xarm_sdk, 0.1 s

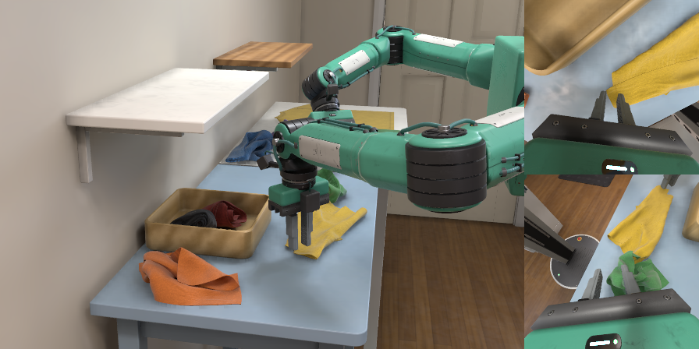R 487 -68 900, -34 56 -76, 85 52 1, 36. L 530 294 831, -4 -4 -100, -70 -71 5, 20. Base. Camera 376 1408 1328, 19 -93 -31, -98 -21 1
right.set_servo_cartesian([487.1, -68.2, 899.6, 179.6, -40.5, 121.6])
right.set_gripper_position(280)
left.set_servo_cartesian([529.6, 293.6, 831.4, 176.9, -0.2, -44.7])
left.set_gripper_position(156)
base.move(0.0, 0.0, 0.0)

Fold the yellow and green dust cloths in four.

right.set_servo_cartesian([487.1, -68.1, 899.4, 179.5, -40.6, 121.7])
left.set_servo_cartesian([531.1, 294.4, 827.8, 174.6, 0.0, -44.7])
left.set_gripper_position(249)
base.move(0.0, -0.1, 0.0)
